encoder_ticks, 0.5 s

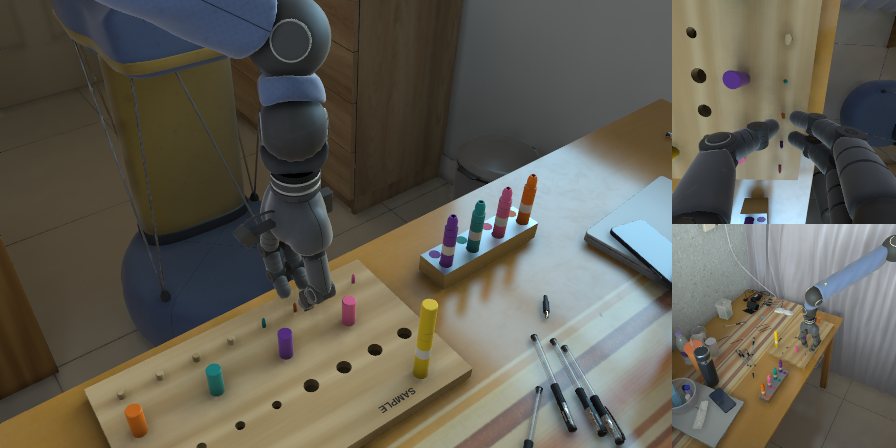R joints 113 27 -127 94 -63 21 -27, 820 -166 56, -4 2 -100, -100 -4 4, 12, tips 0 -18 177, 15 17 178, -15 16 178. Torso joints 551. Base. Camera 1369 -461 686, -65 42 -64, 54 84 0
3332,2351,609,3121,1331,2282,1743,12,0,-18,177,15,17,178,-15,16,178,551,0,0,2048

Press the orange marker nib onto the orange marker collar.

3321,2351,607,3120,1337,2271,1743,1,0,-13,177,15,13,178,-15,10,178,551,0,0,2048
